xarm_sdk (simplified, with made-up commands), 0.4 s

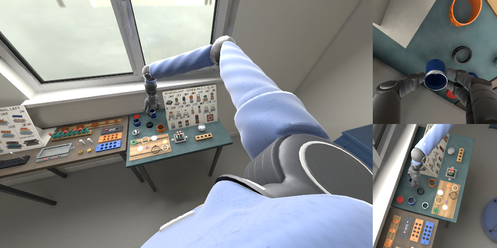R 930 -270 85, 23 6 -97, -28 96 -1, 43, tips 0 -33 177, 15 33 178, -15 32 178. Head -35 46. Camera 125 -52 760, 57 -39 -72, -57 -82 0
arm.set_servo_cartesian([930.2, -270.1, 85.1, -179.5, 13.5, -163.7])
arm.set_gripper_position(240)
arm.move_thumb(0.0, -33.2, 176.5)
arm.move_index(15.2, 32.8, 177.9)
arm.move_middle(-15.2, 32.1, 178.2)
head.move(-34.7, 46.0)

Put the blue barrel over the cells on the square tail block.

arm.set_servo_cartesian([826.6, -265.0, 129.4, -179.2, 9.1, -131.4])
arm.set_gripper_position(159)
arm.move_thumb(0.0, -20.1, 173.1)
arm.move_index(15.2, 23.3, 176.1)
arm.move_middle(-15.2, 22.1, 176.1)
head.move(-34.6, 46.0)
